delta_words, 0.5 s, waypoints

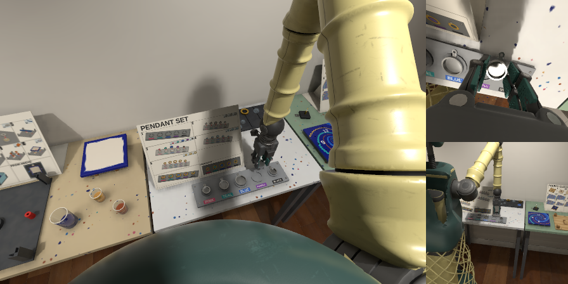R 212 742 490, 1 100 0, 96 -1 29, 39. Base. Head -16 51. Camera 1637, 0 78 63, 100 0 0

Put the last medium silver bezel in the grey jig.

R left 13 down 21 near 41 tipaway 0 close 6 B500500500
